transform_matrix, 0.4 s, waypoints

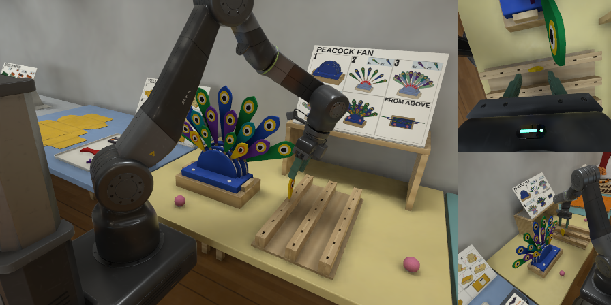R 481 -262 153, 0 28 -96, 100 -9 -2, 54. Base. Camera -319 -504 557, 79 47 -40, 53 -85 3
matrix: 0.091 0.996 0.000 0.481 0.957 -0.087 0.278 -0.262 0.277 -0.025 -0.961 0.153; gripper: 0.054
base: 0.000 0.000 0.000

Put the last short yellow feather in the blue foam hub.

matrix: 0.002 1.000 -0.007 0.486 0.961 0.000 0.275 -0.254 0.275 -0.007 -0.961 0.112
